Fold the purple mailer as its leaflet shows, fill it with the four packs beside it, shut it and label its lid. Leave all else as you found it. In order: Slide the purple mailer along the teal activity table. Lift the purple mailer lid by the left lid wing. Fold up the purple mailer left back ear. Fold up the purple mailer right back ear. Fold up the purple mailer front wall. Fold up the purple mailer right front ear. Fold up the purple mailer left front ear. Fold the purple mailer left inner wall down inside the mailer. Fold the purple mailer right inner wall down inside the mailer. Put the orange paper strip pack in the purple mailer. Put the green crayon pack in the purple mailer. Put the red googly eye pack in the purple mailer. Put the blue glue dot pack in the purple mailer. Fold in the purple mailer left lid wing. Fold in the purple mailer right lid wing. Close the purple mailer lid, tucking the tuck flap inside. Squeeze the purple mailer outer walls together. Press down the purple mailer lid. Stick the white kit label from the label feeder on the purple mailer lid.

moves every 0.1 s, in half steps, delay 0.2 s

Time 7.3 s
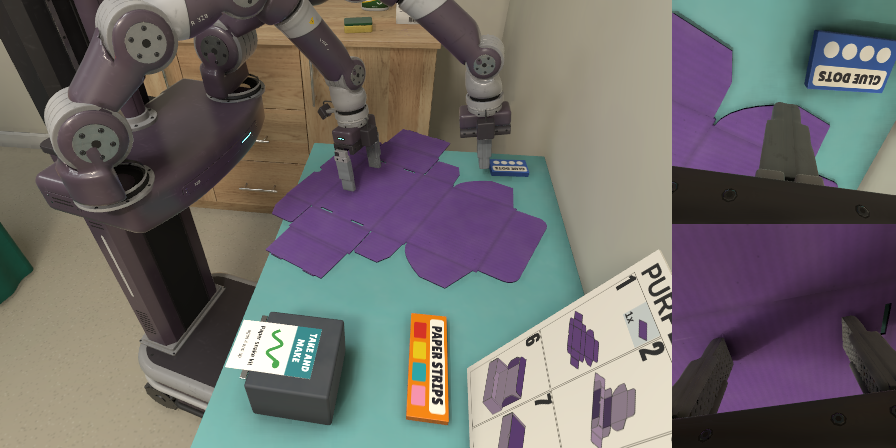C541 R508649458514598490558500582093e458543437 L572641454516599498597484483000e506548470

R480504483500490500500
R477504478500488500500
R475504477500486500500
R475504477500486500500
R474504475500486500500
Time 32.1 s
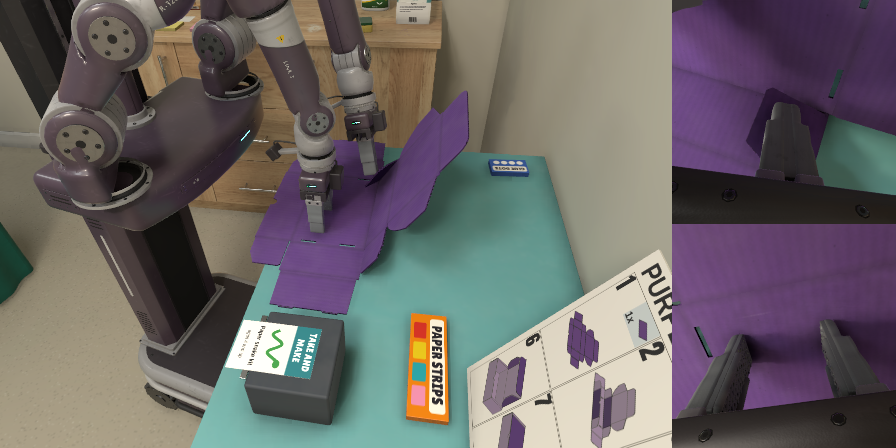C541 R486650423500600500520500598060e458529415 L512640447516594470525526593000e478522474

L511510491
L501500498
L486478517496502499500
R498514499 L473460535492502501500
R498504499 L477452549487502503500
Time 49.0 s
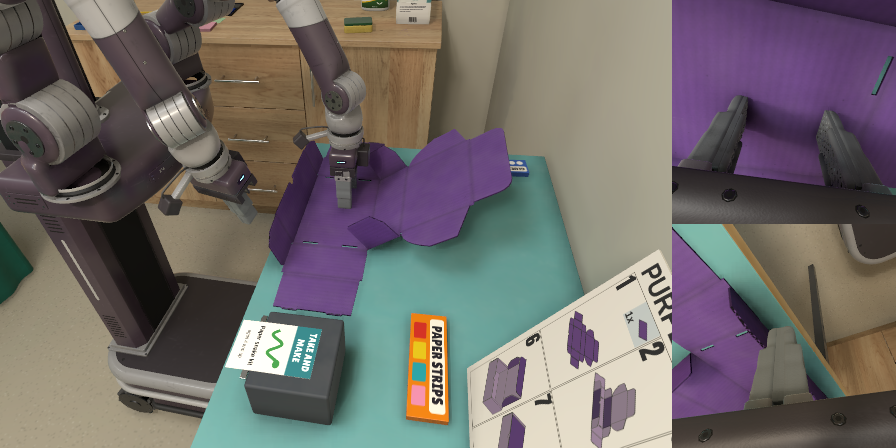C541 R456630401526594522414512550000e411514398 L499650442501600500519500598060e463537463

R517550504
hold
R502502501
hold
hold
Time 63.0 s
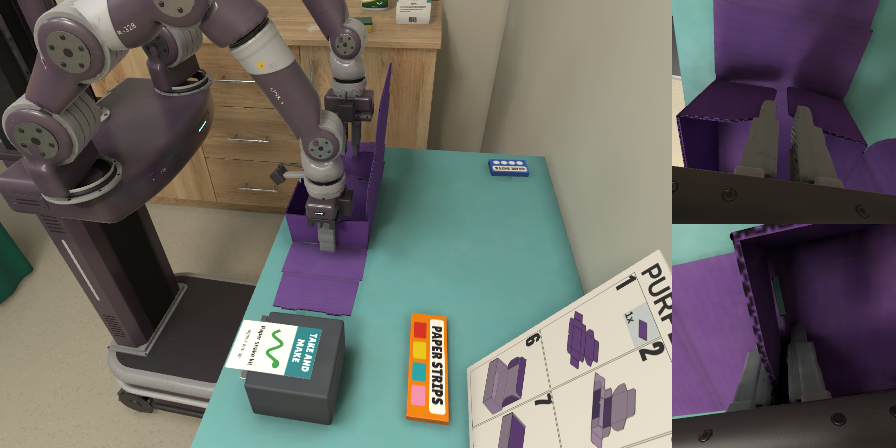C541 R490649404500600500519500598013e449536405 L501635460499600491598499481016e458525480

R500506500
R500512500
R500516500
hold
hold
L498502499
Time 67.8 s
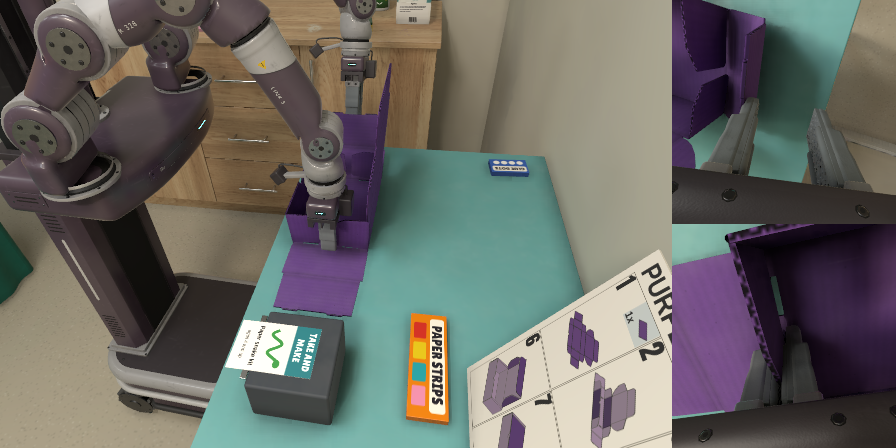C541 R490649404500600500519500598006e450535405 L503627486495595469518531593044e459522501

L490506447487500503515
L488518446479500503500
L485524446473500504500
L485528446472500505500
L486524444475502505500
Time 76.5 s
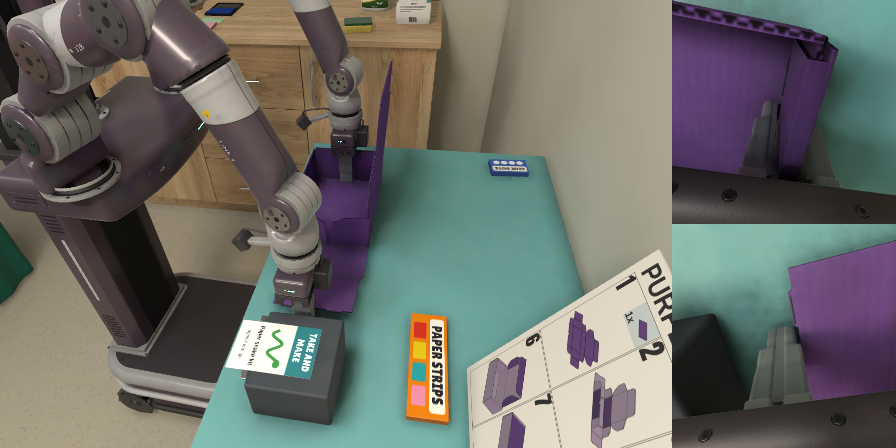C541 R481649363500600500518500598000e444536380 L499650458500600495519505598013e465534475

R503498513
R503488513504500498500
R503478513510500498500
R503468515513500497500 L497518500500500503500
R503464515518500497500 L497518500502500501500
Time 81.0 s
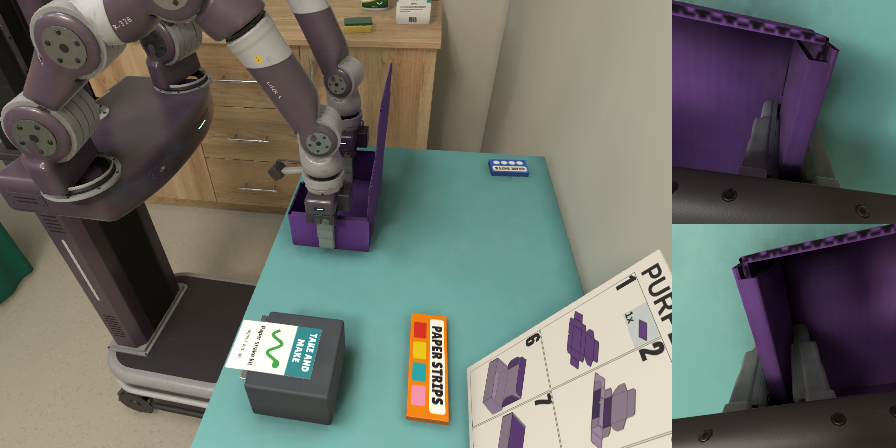C541 R490647405500600501518499598016e449534405 L499650459501600499519500598013e464534473

R500496500500500500493
R500498500500500500494
hold
hold
hold
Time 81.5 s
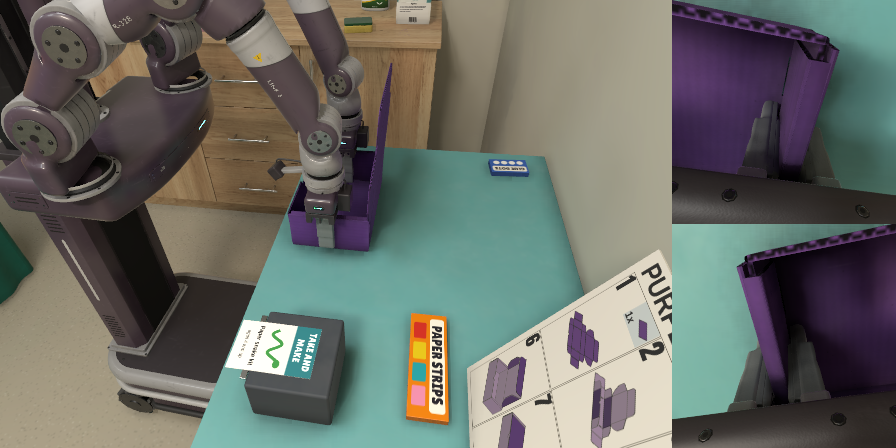C541 R490647404500600500518500598013e449533405 L499650459501600499519501598013e464534473

hold
R500500500500500500505
R500504500
R500508500
R500510500
R500516500
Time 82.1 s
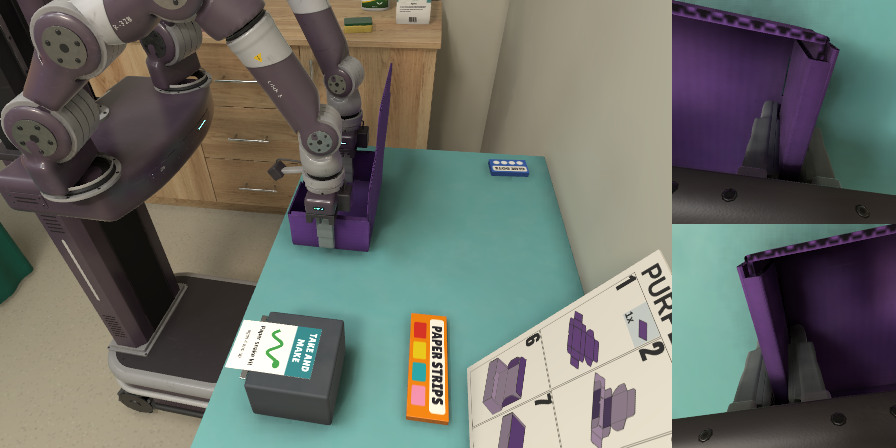C541 R490647404500600500518500598013e449534405 L499650458501600499519500598013e464534473

R500520500
R500524500
R500526500
R500528500
R499530502
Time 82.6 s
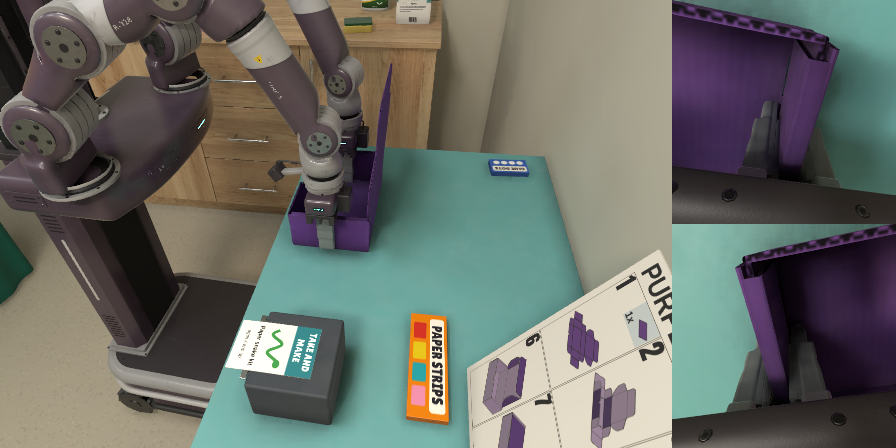C541 R490647404501600500518500598014e449534405 L499650458501600499519500598013e464534473

R497530500
R497530500
hold
hold
hold
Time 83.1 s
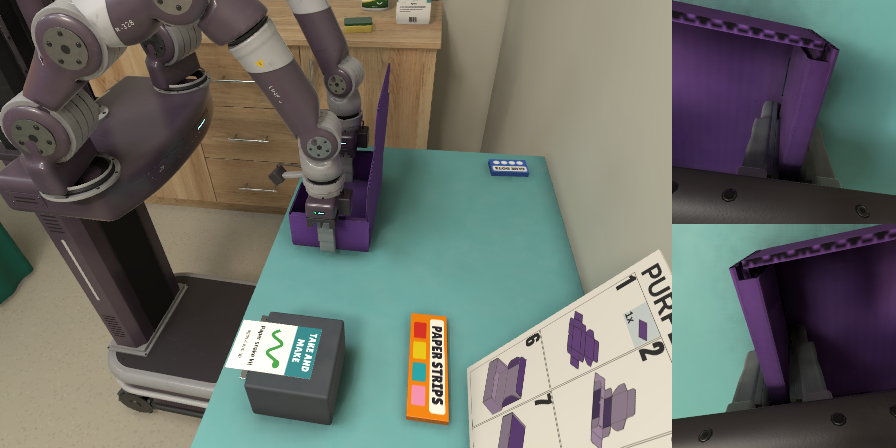C541 R490649404501600500518500598014e450535405 L499650458501600499519500598013e464534473

R497508500500500503514 L496506502502500501514
R497492500500500503504 L496494502502500501504
R497476500 L496476502
R496458502500500500508 L496458499500500500495
R496440502 L494440501
R497428500 L496430502
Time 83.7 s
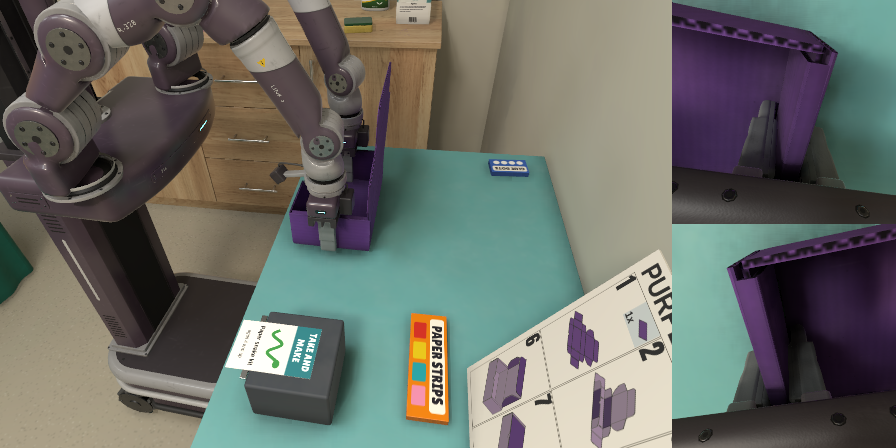C541 R491648404500600500518500598013e449534405 L500648459500600500519500598017e463533474

R498424499 L499424502
R500428500 L500428500
R499452502 L498454499
R497482503500500503479 L498482499500500503479
R499502502 L498502499
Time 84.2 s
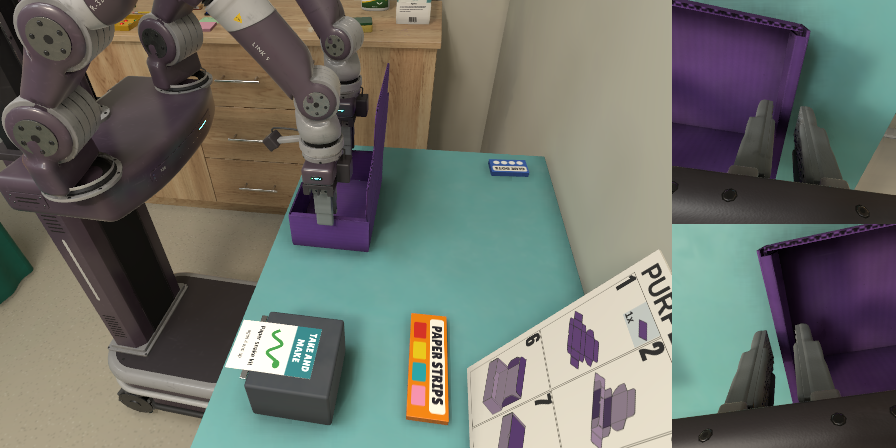C541 R490630404501600500518500598021e440523405 L499630459501600500519500598021e455522477

R500510500 L500510500
R500516500 L497514500
R497518500 L497516500
R497516500 L497518500
R497516500 L499516502
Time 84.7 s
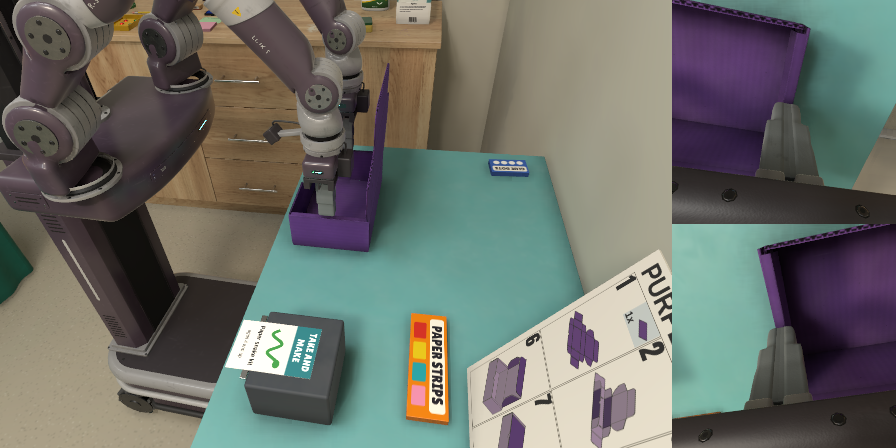C541 R490629404499600500518500598000e440524405 L499630458500600500519500598000e455522477

R499516502 L499518502
R499520502 L499522502
R498520499
R498520499
L499522502502500501500
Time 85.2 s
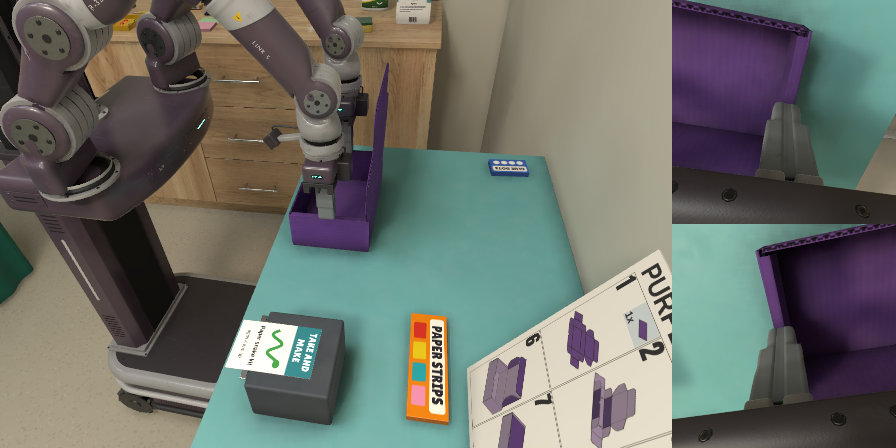C541 R490631405500600500518500598000e442525405 L499632458500600499519501598000e456523477

hold
hold
R498500499 L499502502
R495480496499496502534 L499482507502500501534
R488454480500466500500 L497454531500500500500
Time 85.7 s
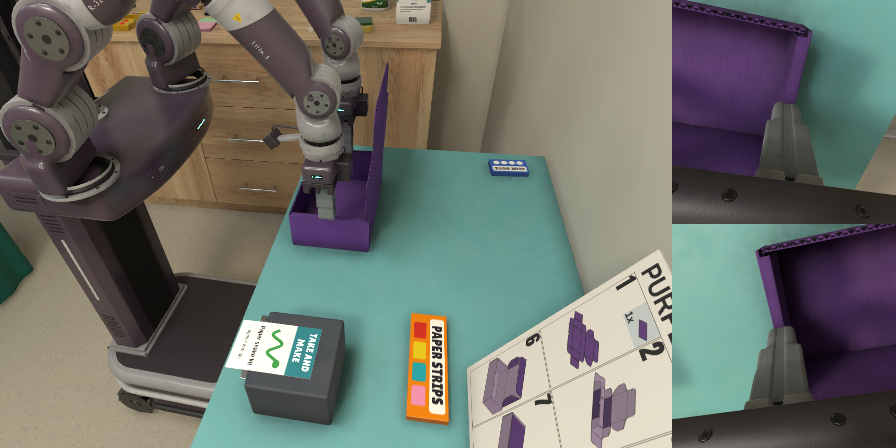C541 R490631405500600500518500598000e442525405 L499632458501600500519500598000e456523477

R478438461501436498500 L494434563
R473456439500420500500 L492450590
R476482420500416500500 L497478607
R482500409499416502500 L503496612
R483504405499416502500 L502500613
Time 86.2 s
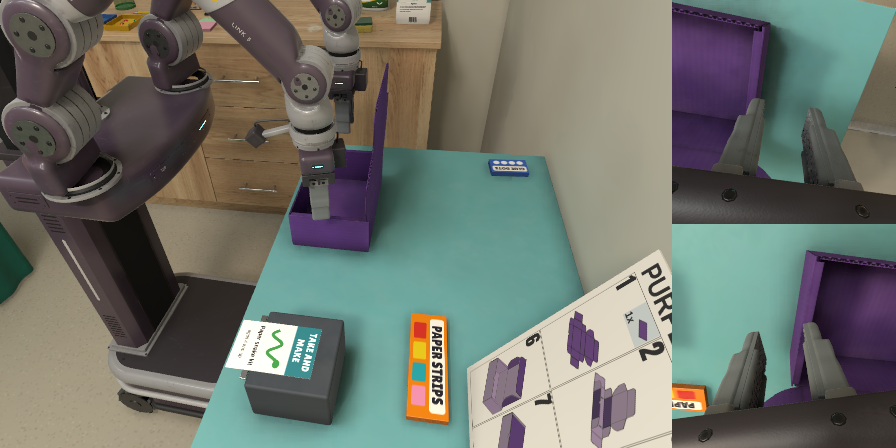C541 R487622397500600500480500598034e434519401 L498622470501600499519501598034e450517485

R480504405500416500500 L500498615
R481502411500422500500 L499496614
R488500443497450500500 L500496615
L500498615
R498500499 L501500618
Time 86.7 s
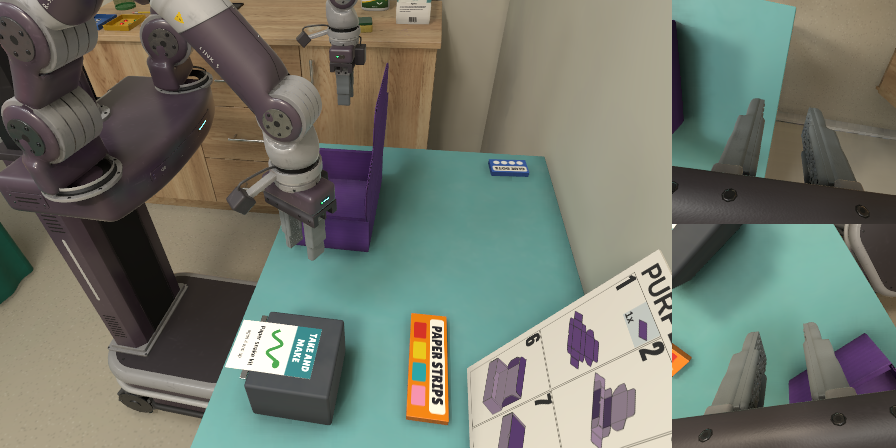C541 R482622373500600501418499558034e433519389 L499621499500600499519501598034e449515499

R497500500498500499500 L500498615
L500498615
R498498499500500500500 L500496607
L499498570
hold
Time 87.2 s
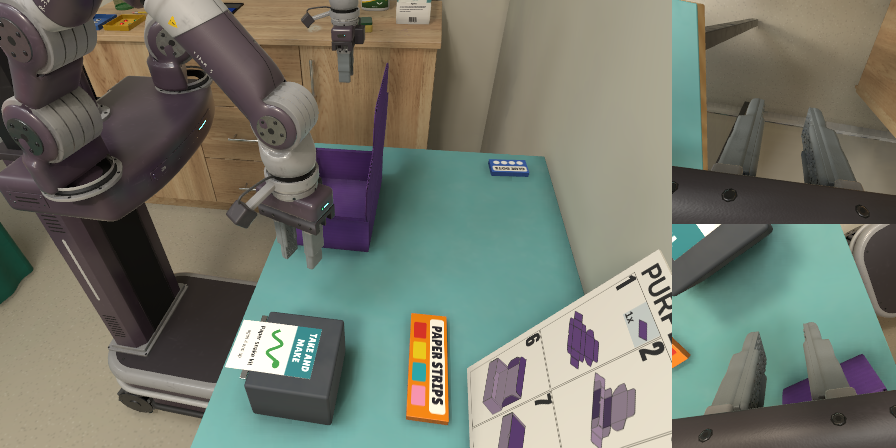C541 R482622370500600500414500551034e432519388 L500621528500600499519501598034e450517513

hold
L498498499
hold
hold
R497498500 L496498502
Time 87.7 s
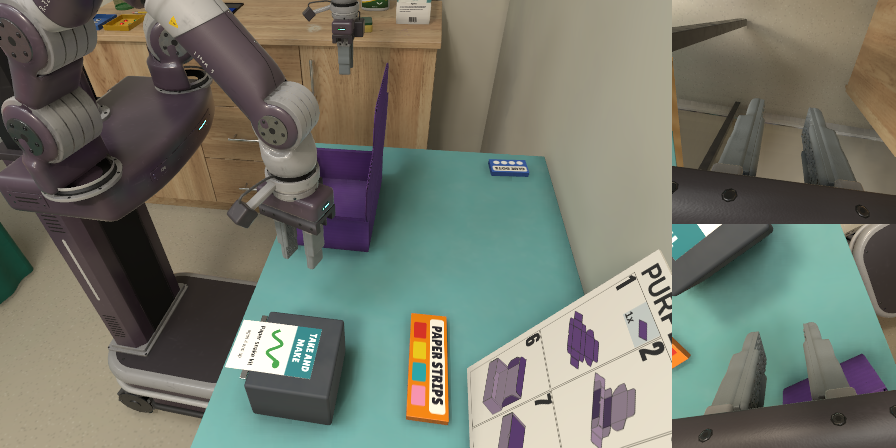C541 R482622370500600500414500551034e433520388 L500621537500600500519500598034e451518517

R496498499
hold
L497498500
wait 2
B502497500
B508489501
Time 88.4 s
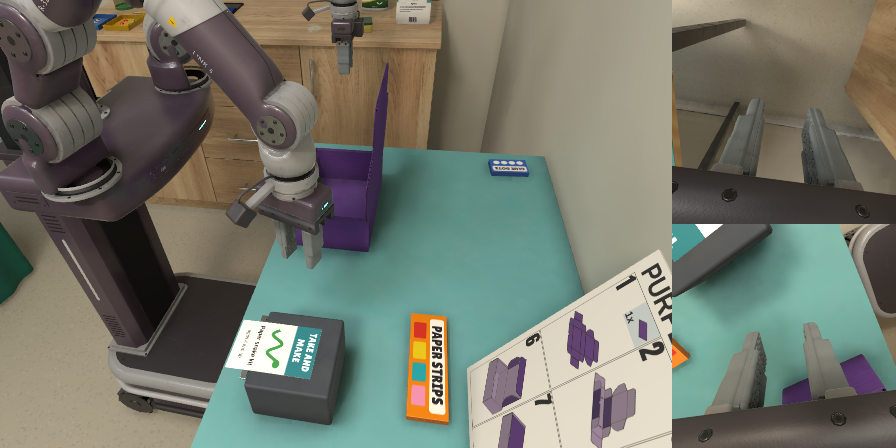C541 R482622370500600500414500551034e432519388 L499621538500600500519500598034e451518517

B517477503
B526466504
B533458505
B536454505
B536453505
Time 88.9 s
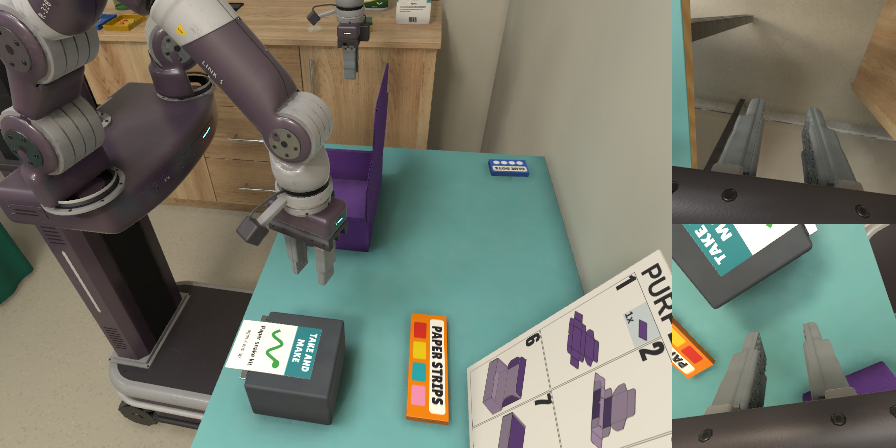C541 R488622359500600500413500550034e437520379 L504620527500600500518500598034e455518507

R497498503 B534456505
B529462504
B522471503
B513483502
hold
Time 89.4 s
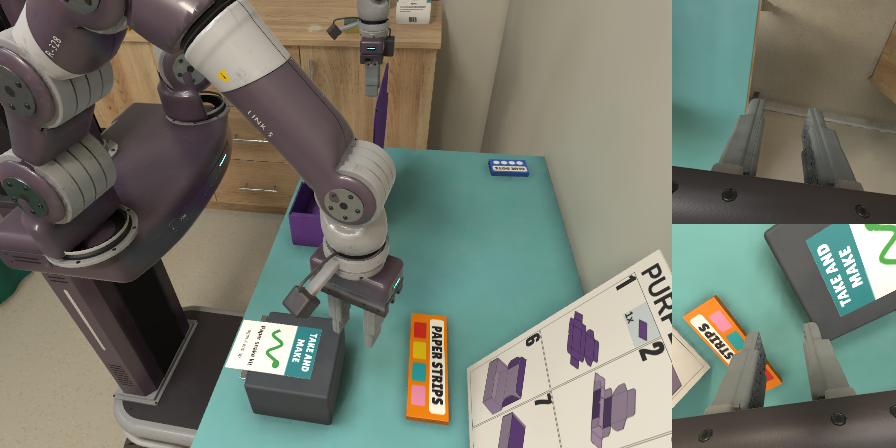C541 R502623335499600500412499548034e451519354 L516620503500600500516500599034e466518483

hold
hold
hold
hold
hold
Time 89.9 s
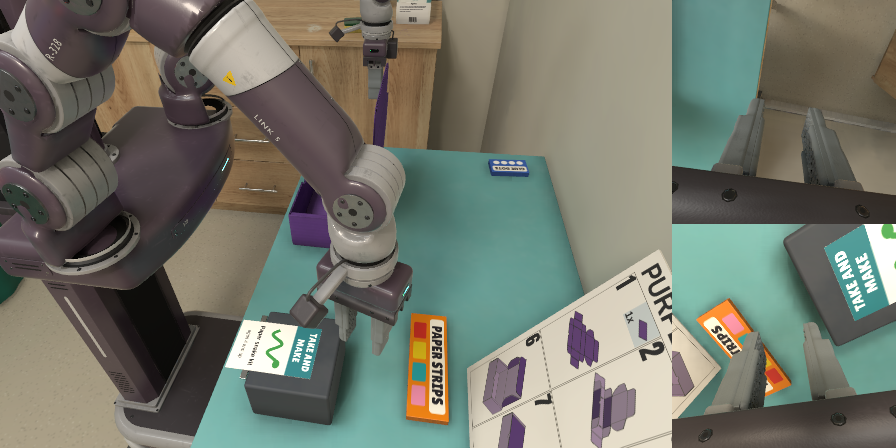C541 R503622333500600500412500548034e454519350 L516621501500600500516500599034e468518478

hold
hold
R539500528500484500540
R582502555500468500540
R602504572500462500540
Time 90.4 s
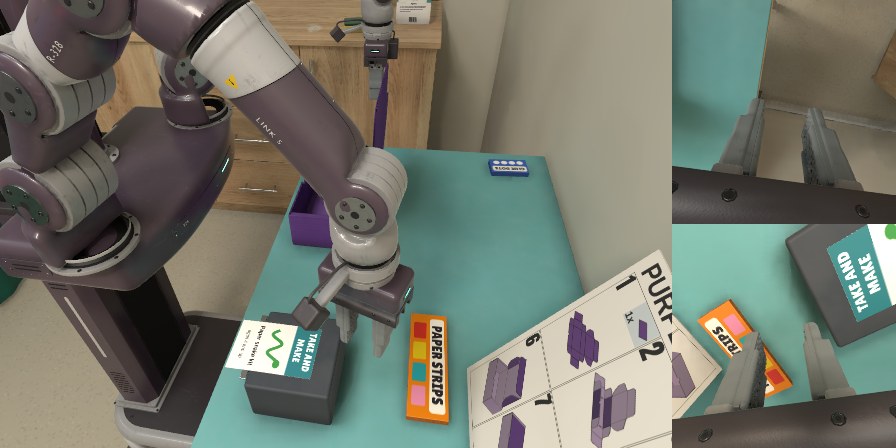C541 R504622333500600500412500547034e454519350 L517621501500600500516500599034e469518478

R596512570501464498511
R570546551500472497500
R542576530500484497500
R518560513503492497500
hold
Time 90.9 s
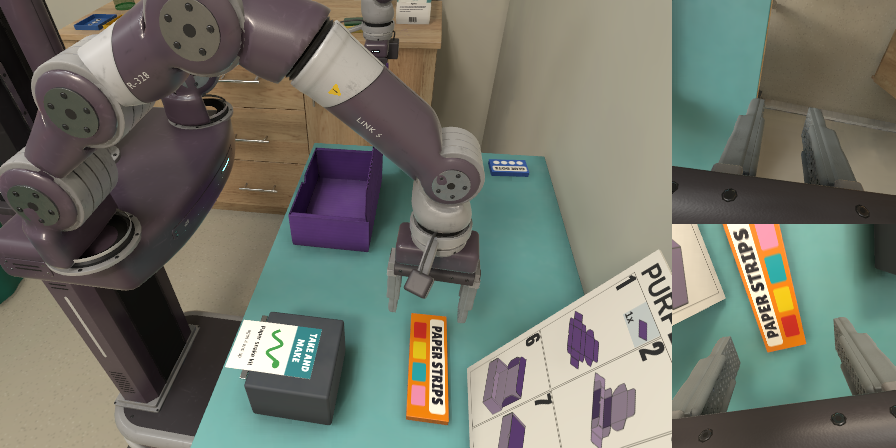C541 R526629349499600499402499520081e469531356 L517621501500600500516500599034e469518478

R498500499500500497500
hold
hold
hold
hold
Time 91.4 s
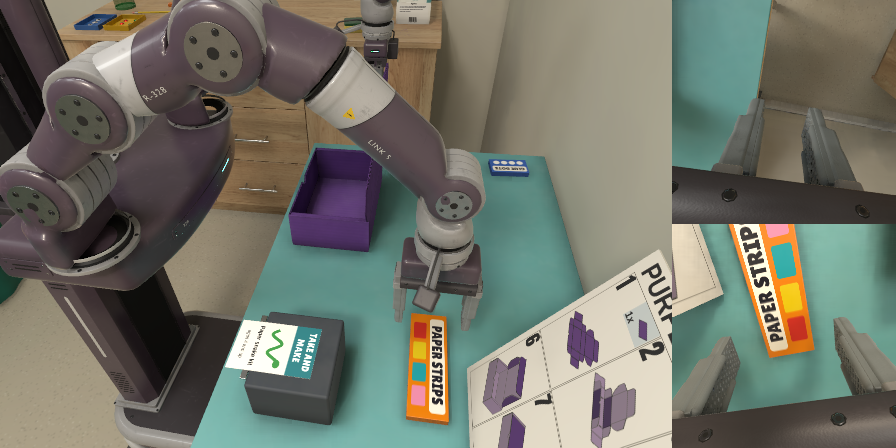C541 R528634350500600500402500518081e472536357 L517621501500600500516500599034e469518478

hold
R498498496
hold
hold
hold
R499538502500496500500
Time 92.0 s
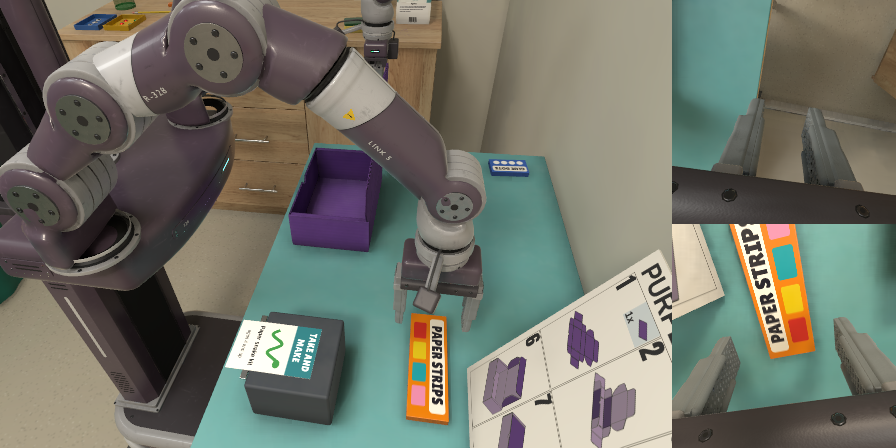C541 R528634349500600500402500518081e472536357 L517621501500600500516500599034e469518478

R499574502500494500500
R499576502
R498552499
R497524500
R498506499
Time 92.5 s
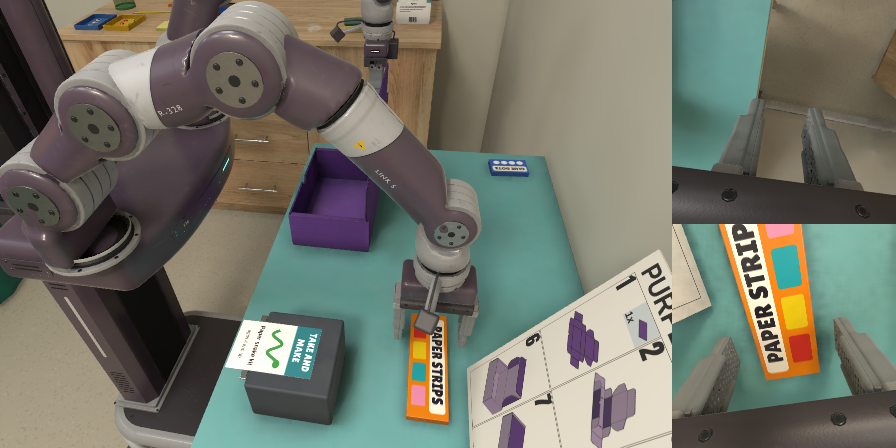C541 R528646350499600500401500516081e476543356 L517621501500600500516500599034e469518478

R498498499
R498498499501500498471
hold
R498498499500500500500
hold
